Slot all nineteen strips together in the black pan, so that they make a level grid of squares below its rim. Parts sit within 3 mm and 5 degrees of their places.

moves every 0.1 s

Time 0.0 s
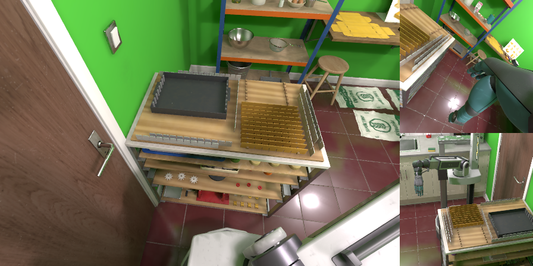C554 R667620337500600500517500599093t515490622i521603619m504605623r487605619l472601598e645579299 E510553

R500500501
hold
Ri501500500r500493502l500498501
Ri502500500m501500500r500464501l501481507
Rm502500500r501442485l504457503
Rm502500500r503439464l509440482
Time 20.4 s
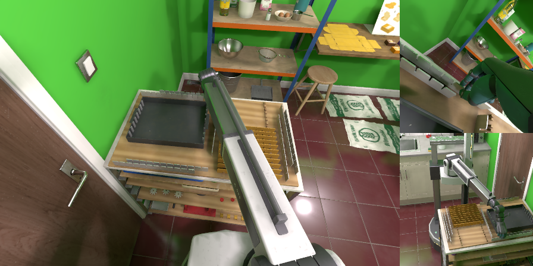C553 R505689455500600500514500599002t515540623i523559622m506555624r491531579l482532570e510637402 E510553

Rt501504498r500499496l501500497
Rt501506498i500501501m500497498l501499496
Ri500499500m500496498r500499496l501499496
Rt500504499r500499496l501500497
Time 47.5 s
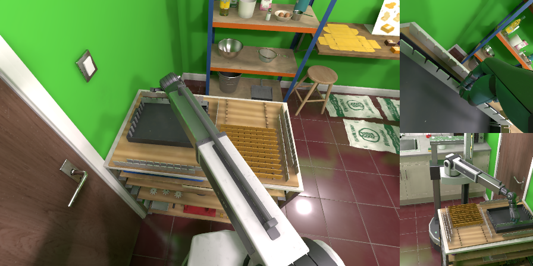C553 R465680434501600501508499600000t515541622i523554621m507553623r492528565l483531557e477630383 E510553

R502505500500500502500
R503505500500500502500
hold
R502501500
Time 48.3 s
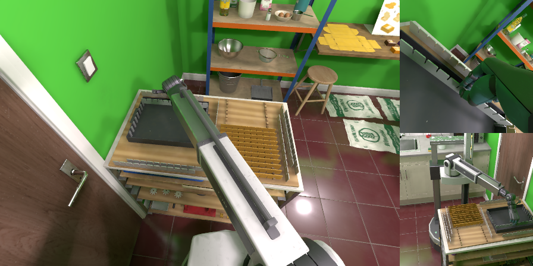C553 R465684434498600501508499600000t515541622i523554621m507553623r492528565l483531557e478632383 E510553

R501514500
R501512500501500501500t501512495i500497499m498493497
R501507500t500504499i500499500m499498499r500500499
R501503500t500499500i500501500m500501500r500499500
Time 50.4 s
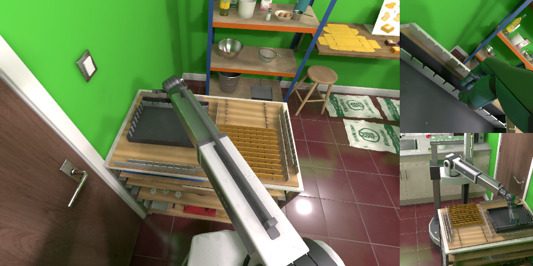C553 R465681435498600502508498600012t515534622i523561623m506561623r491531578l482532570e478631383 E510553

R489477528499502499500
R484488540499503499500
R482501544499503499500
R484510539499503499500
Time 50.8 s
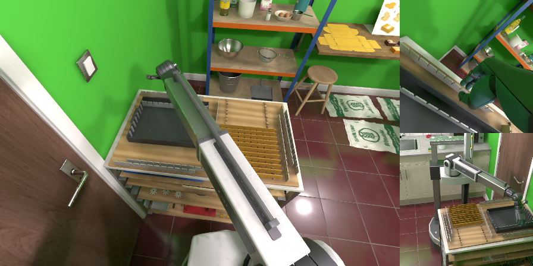C553 R459675449499600500512500599012t515534622i523561623m506561623r491531578l482532570e471625398 E510553

R490515524
R497516510
R500511502
R501504500
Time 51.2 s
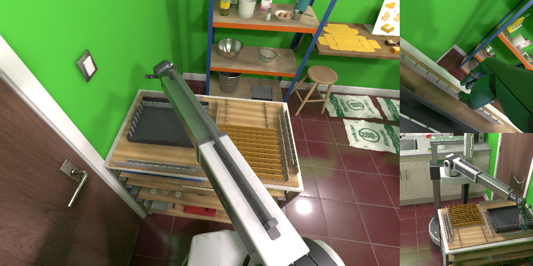C553 R457681456500600500513500599012t515534622i523561623m506561623r491531578l482532570e467631405 E510553

hold
hold
R502506500
R502512499
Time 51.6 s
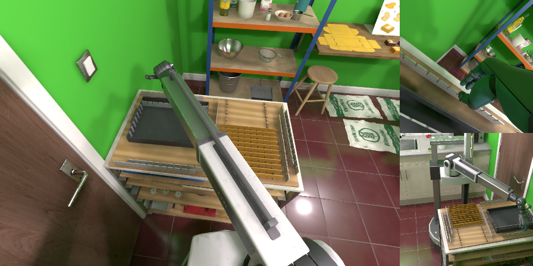C553 R457682456500600500513500599012t515534622i523561623m506561623r491531578l482532570e468632405 E510553

R502514499500501500500
R502512500
R502511500
R502509500
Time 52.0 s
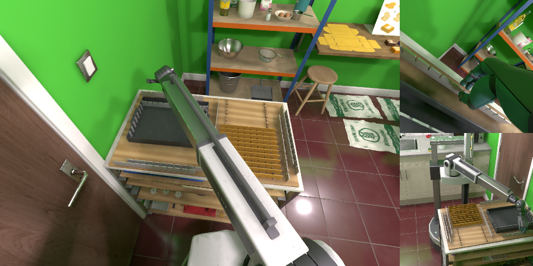C553 R457688456500600500514500599012t515534622i523561623m506561623r491531578l482532570e468636405 E510553

R501505500
hold
hold
Rt500503500i500497499m500496500
Rt500503499i500498499m500498499r500500499
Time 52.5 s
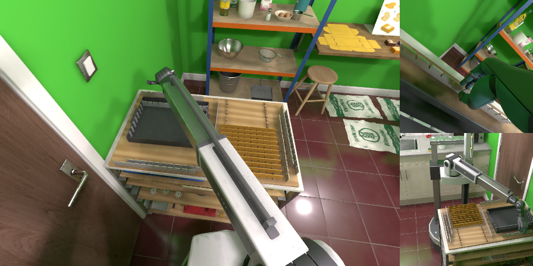C553 R457689456500600500514500599011t515535622i523560622m506560623r491531578l482532570e468638405 E510553

Rt500504499m500498499r500499496l501500498
Rt500501500i500502500m500498500r500500499l500500501
Rt500501501i500502501
Rr500500501
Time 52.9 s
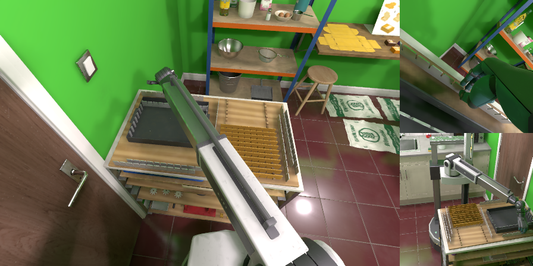C553 R457689456500600500514500599006t515538621i523560622m506557623r492531578l482532570e468638405 E510553

hold
Ri500498499
Rt500502500i501500500
Rt500505498i500499500m500498499r500499497l501500498
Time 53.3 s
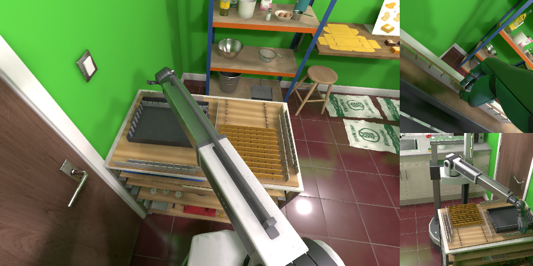C553 R457689456500600500514500599005t515538622i524559622m506557623r492531578l482532570e468638405 E510553

Rt500499500i500501500m500501500r500500499l500501500
Rt500498500i500498500m500501500
Rt500499500i500501500m500499500
Rt500501500m500499500
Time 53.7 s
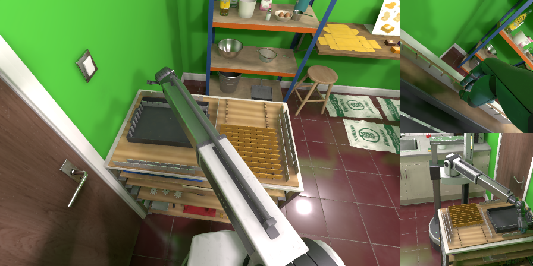C553 R457689456500600500514500599005t515539622i524560622m506557623r492531578l482533570e468638405 E510553

Rt500499500i500501500m500501500
Rt500499500i500499500m500501500
Ri500497499
hold
hold
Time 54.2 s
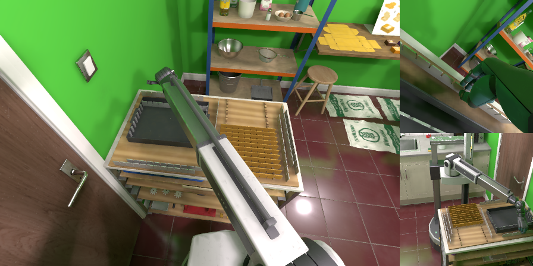C553 R457689456500600500514500599005t515538622i524558622m506557623r492531578l482533570e468638405 E510553

Ri500498500
Ri500500501
hold
Rt500501500i500504501m500498500
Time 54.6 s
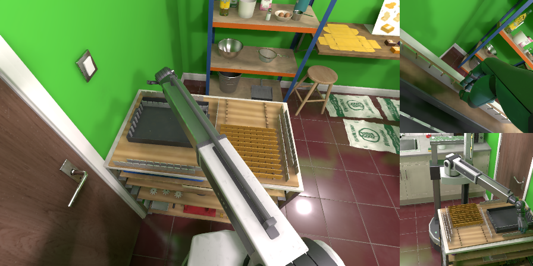C553 R457689456500600500514500599005t515538622i524557622m506557623r492531578l482533570e468638405 E510553

Rt500504500i500501500m500496500
Ri500497499m500496500
Rt500504500i500496499m500495500
Rt500499500i500501500m500501500
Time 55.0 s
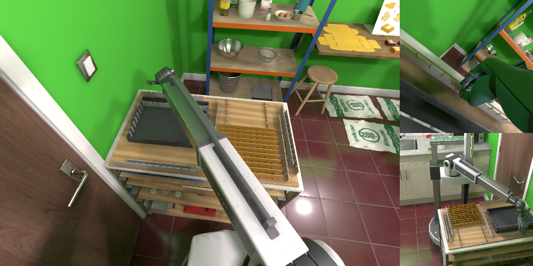C553 R457689456500600500514500599000t515540622i524556621m507555623r492531578l482533570e468638405 E510553

hold
Rm500501499
Ri500502501
hold
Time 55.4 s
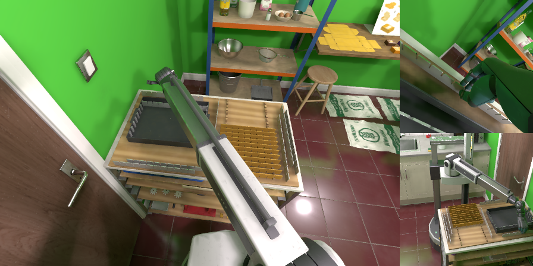C553 R457689456500600500514500599004t515539622i524559622m507556623r492531578l482533570e468638405 E510553

hold
Ri500498499
Ri500496499
Ri500498500
Ri500502500
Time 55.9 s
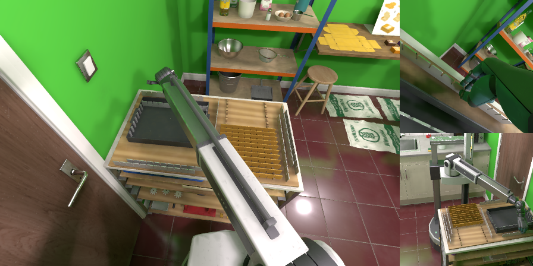C553 R457689456500600500514500599003t515539622i524557622m507556623r492531578l482533570e468638405 E510553

Ri500502500
Ri500498499
Ri500498500
Ri500502501
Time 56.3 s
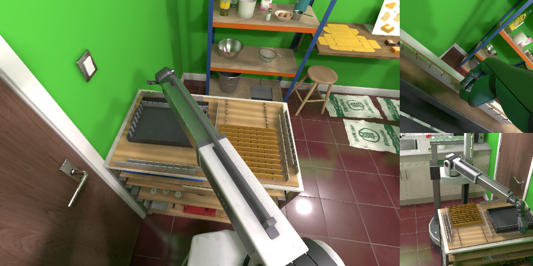C553 R457689456500600500514500599003t515539622i524557622m507556623r492531578l482533570e468638405 E510553

Ri500503501
Ri500499500
Ri500496499
Ri500495499
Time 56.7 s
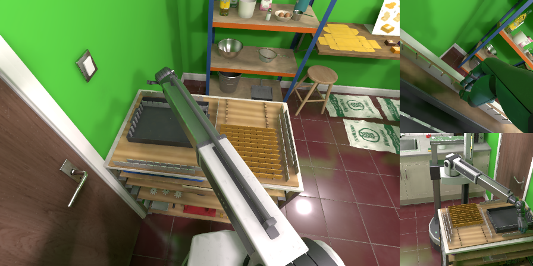C553 R457689456500600500514500599002t515539622i524556622m507556623r492531578l482533570e468638405 E510553

Ri500496499
Ri500496499
Rt500504499i499499500m500498500r500500499l501500500
Rt501505498m500498499r500499496l501499497
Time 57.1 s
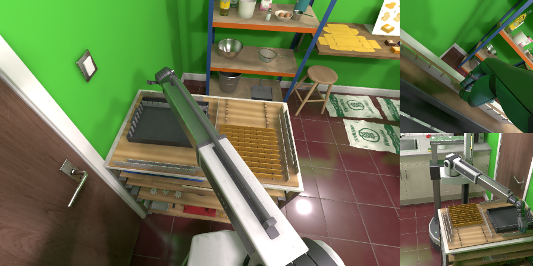C553 R457689456500600500514500599000t515539622i524554621m507555623r492531578l482533570e468638405 E510553

Rt501506498m499497499
Ri500499500r500499496l501499496
Rt500504499i500498499r500499496
Rm500498499r500499496l501500498
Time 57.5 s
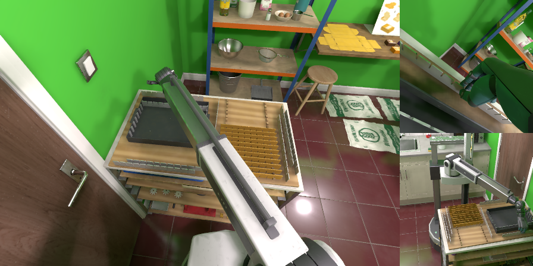C553 R457689456500600500514500599000t515540622i523555621m506555623r492530573l482531565e468638405 E510553

hold
Rt501506498i499497500m500497499l501500499
Rt501511496i499495499m500494498r500500497l501500498
R501499500t502514494i499493498m500493497r500499496l501500497
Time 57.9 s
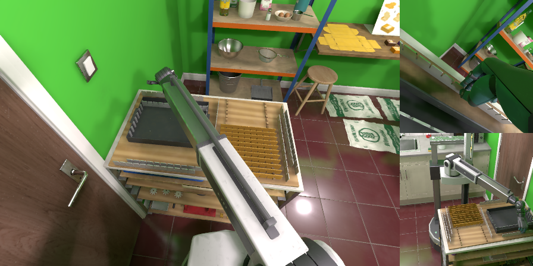C553 R457689456500600500514500599000t515541622i523554621m506554623r492530570l483531563e468638405 E510553

R501497500500499500500r500499496l501500496
R501495500500498500500t502514494m499493497r500499496l501500496
R501493500500498500500m499492496r500500496l501500497
R501489500500498500500r500500496
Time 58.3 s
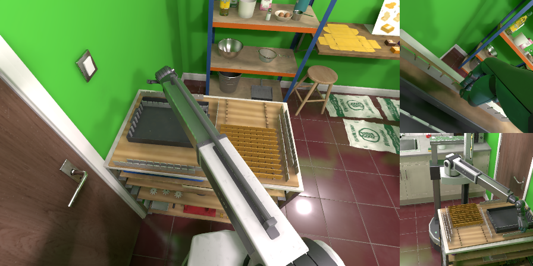C553 R457687455500600500512500599000t515541622i524553621m507554623r492529566l483531558e468636404 E510553

R501482501l501500499
R501476501
R501476500
R501480500
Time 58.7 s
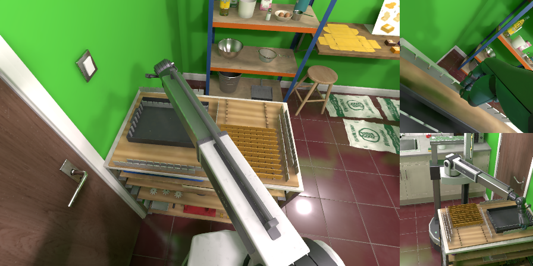C553 R457678456500600500511500599000t515541622i524553621m507554623r492528565l483531557e468629404 E510553

R501489500
hold
hold
R501491498
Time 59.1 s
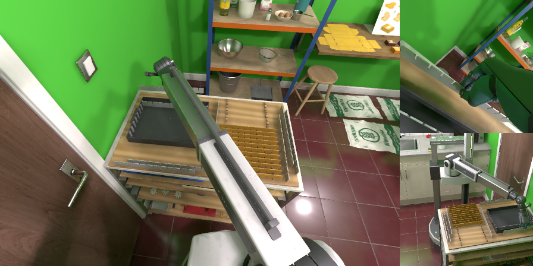C553 R457677455500600500511500599000t515541622i524553621m507554623r492528565l483531557e468627404 E510553

R502483494
R504483481500501499500
R506488467500502498500
R508494457500502497500
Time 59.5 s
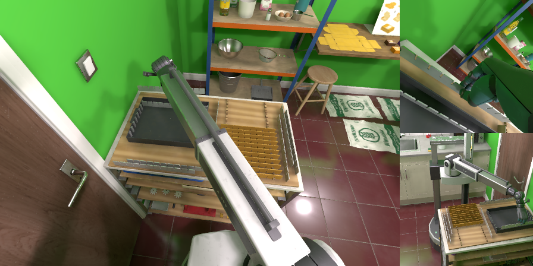C553 R458671446502600500513500599000t515541622i524553621m507554623r492528565l483531557e469622397 E510553

R508498454500502497500
R508501457
R507503463499501498500
R505508477
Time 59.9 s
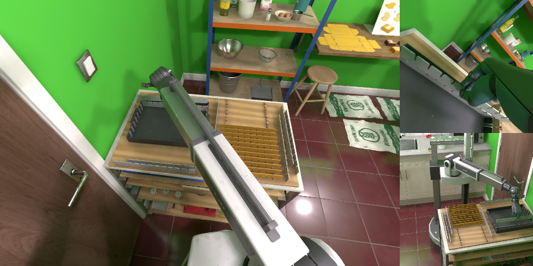C553 R461672429505600500515499599000t515541622i524553621m507554623r492528565l483531557e470622380 E510553

R503511490
R501508498
hold
R501499500
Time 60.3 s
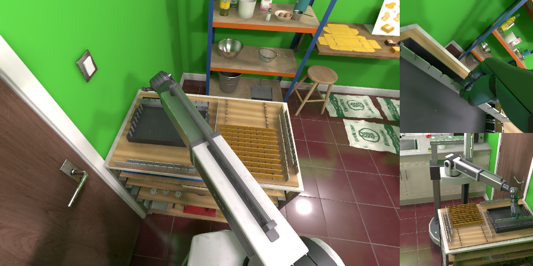C553 R461674427505600500515500599000t515541622i524553621m507554623r492528565l483531557e470625377 E510553

hold
hold
R501501500500501500500
R501503500
R501505500
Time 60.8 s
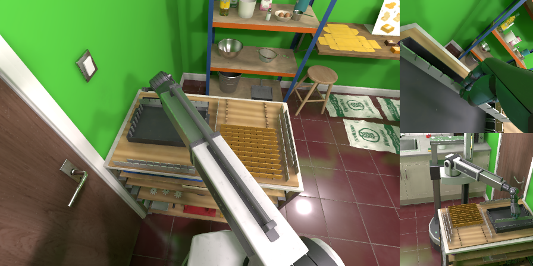C553 R461675427505600500516500599000t515541622i524553621m507554623r492528565l483531557e470625377 E510553

R501505500501500500500
R501505500
R501506500
R500506501
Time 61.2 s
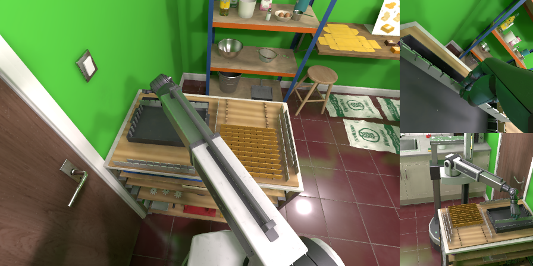C553 R461677427505600501516499599000t515541622i524553621m507554623r492528565l483531557e470627376 E510553

R500505501
R499503501
R500502500
R500502500500500501500
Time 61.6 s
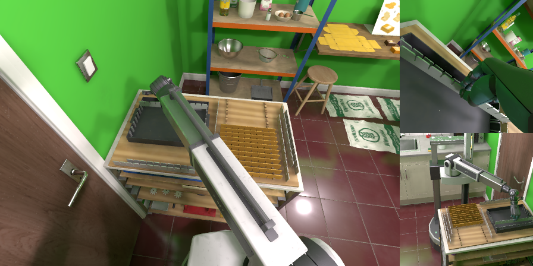C553 R461679427506600500516499599000t515541622i524553621m507554623r492528565l483531557e469629377 E510553

R501503500
R501503501500500502500
R501504501500500502500
R502504500500500502500
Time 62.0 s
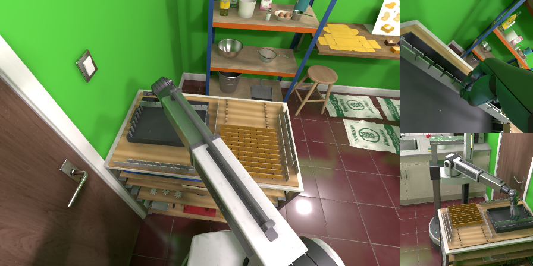C553 R461681427503600501516499599000t515541622i524553621m507554623r492528565l483531557e470630377 E510553

R503505500500500502500
R502503500500500502500
hold
hold
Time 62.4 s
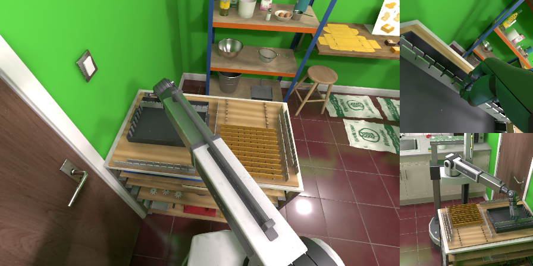C553 R461682427501600501516499599000t515541622i524553621m507554623r492528565l483531557e472631376 E510553

R501506501
R501512501500500499500
R501514501
R500513501499500499500t502511496i499497499m499494497
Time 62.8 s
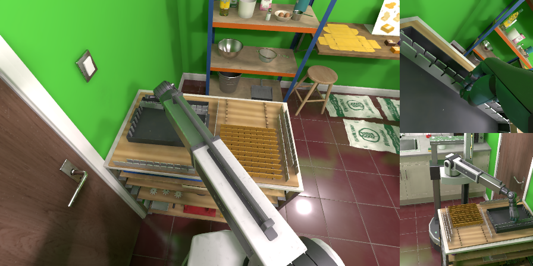C553 R461686427502600501516499599000t515541622i524553621m507554623r492528565l483531557e471635377 E510553

R501509501t501504499i500499500m500498499
Rt500499500i500501500m500501500r500500501l500500501
Rr500500501l500500501
Rt500499500m500501500r500500499l501500500
Ri500501501m500501500r500500499l500500499
Rt500498500i500503501m500503500
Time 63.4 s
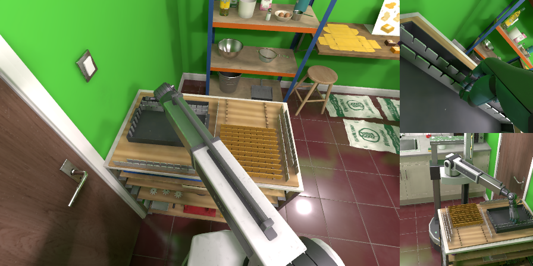C553 R461688427503600500516500599002t515538622i524554621m507555623r493528565l483531557e471636377 E510553

Rt500497500
hold
Rt500499500i500502501r499501505l500499505
Rt500501500r499501506l500500505
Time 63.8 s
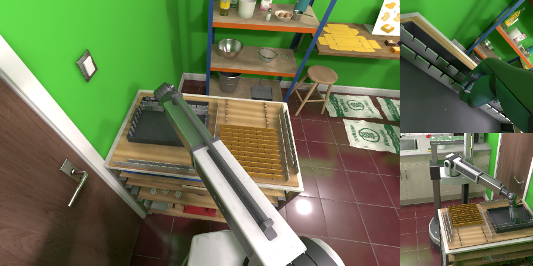C553 R461688427503600500516500599007t515536622i524557622m507558623r492528566l483531558e471636377 E510553

Rm499501500l500501507
Rr499502506l500501505
Rr500502505l500500506
Rr500502504l500500505
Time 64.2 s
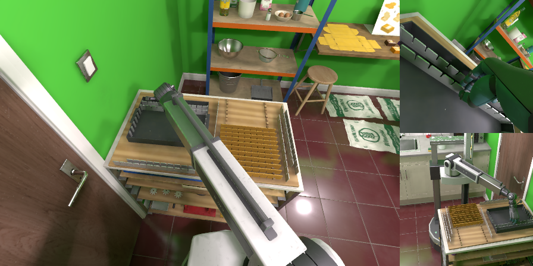C553 R461688427503600500516500599007t515537622i524559622m506559623r491531574l482531565e471636377 E510553

R501498500t500498500i500501500m500501500r500501503l500501505
R501489500t500497500i500503501m500502500l500501502
R501478500500499500500r500500502l500501502
R505470498500497500500l500501502
